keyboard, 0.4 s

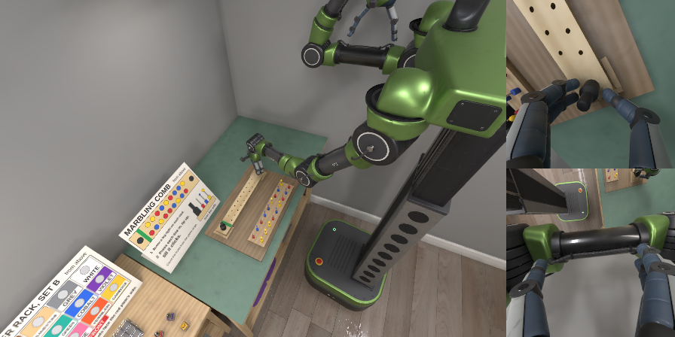R 389 373 916, 0 100 0, -83 0 55, 126, tips 0 -75 146, 12 74 147, -12 74 147. L -72 1045 883, 9 98 -19, -42 21 88, 32, tips 0 25 146, 12 -24 147, -12 -24 147. Base. Camera 1898, -7 76 65, 100 9 0

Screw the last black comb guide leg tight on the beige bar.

L> x15 thumb 0 -7 0 index 0 7 0 middle 0 9 0
